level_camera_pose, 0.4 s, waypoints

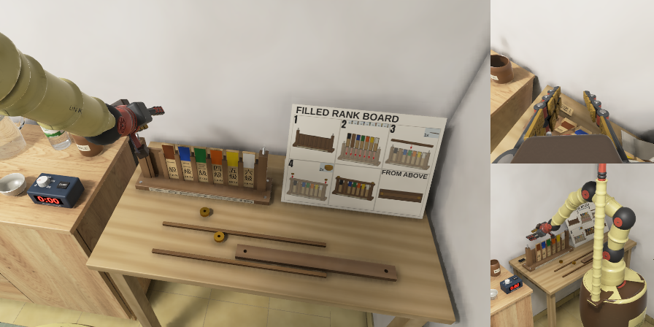R -261 568 732, 6 57 82, 88 -41 23, 50. Base. Camera 1605, 0 72 70, 100 0 0
R435642433506557582588459523050 B500500500

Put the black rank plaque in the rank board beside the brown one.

R429641444501580560571457556050
